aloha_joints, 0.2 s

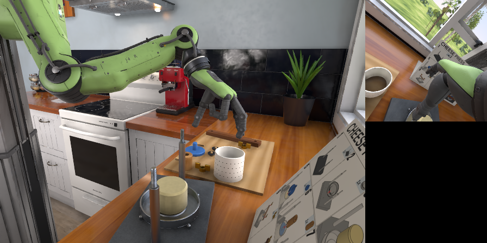R joints 20 30 93 -90 41, 535 -430 206, -9 -7 -99, 67 -74 -1, 96, tips 15 -13 123, 24 106 124, 6 107 126, -10 40 66. Torso joints 940. Base. Camera 323 -895 373, 25 92 -29, 97 -26 1
[0.348, 0.527, 1.621, -1.577, 0.710, 1.00, 0.015, -0.013, 0.123, 0.024, 0.106, 0.124, 0.006, 0.107, 0.126, -0.010, 0.040, 0.066, 0.940, 0.000, 0.000, 0.000]

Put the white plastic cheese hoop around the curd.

[0.396, 0.422, 1.500, -1.406, 0.431, 1.00, 0.015, -0.013, 0.123, 0.024, 0.106, 0.124, 0.006, 0.107, 0.126, -0.010, 0.040, 0.066, 0.940, 0.000, 0.000, 0.000]
